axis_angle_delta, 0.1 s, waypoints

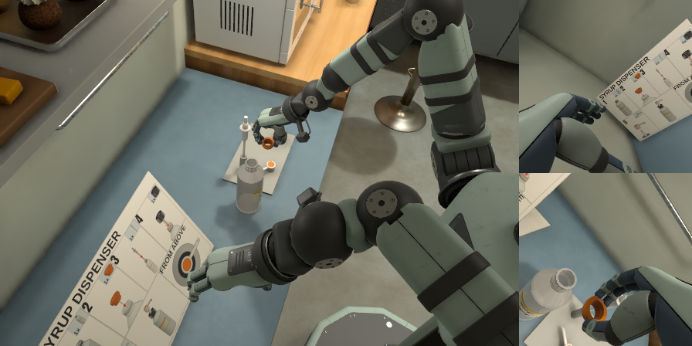R 439 -397 231, -1 0 -100, 95 -31 -1, 27, tips 13 18 104, 20 58 105, 5 58 105, -9 36 47. L 502 72 438, 0 0 -100, -100 0 0, 81, tips 13 10 103, 18 -89 104, 3 -89 105, -11 -90 102. Base. Camera 494 299 989, -4 -61 -79, -100 -3 7

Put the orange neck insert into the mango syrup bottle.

right position: 4.0 4.4 -0.7; rotation: 0.07 -0.03 1.00 4.9; gripper: 1.3; thumb: 0.1 1.4 -0.3; index: -0.1 -0.7 -0.2; middle: 0.0 -0.7 -0.2; ring: 0.0 -0.1 0.0
left position: 0.0 -0.1 0.0; rotation: -0.31 -0.93 -0.18 0.1
base: 0.0 0.0 0.0
